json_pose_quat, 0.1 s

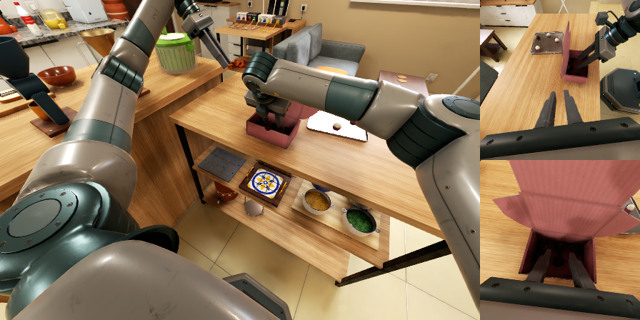R 643 238 65, 55 1 -84, 2 -100 0, 46. L 678 470 214, 20 -58 -79, -94 -33 0, 20. Base. Camera 122 47 442, 57 37 -74, 54 -84 0
{"right": {"position": [0.643, 0.238, 0.065], "rotation": [0.004, -0.959, -0.007, -0.285], "gripper": 0.046}, "left": {"position": [0.678, 0.470, 0.214], "rotation": [0.189, 0.771, -0.547, 0.266], "gripper": 0.020}, "base": [0.000, 0.000, 0.000]}

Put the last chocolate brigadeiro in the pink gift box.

{"right": {"position": [0.643, 0.209, 0.109], "rotation": [0.006, -0.957, -0.020, -0.290], "gripper": 0.050}}
